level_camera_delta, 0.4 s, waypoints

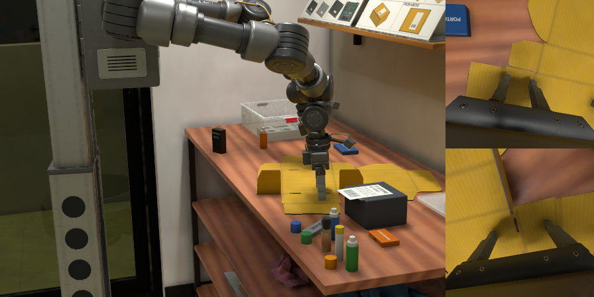R 250 611 1781, 5 100 0, -8 0 -100, 99. L 293 584 2045, 31 95 -3, -8 0 -100, 39. Base. Camera 1406, -1 26 96, 100 3 0

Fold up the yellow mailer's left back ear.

R501514500500500499500 L553519543500500495461 B500500500
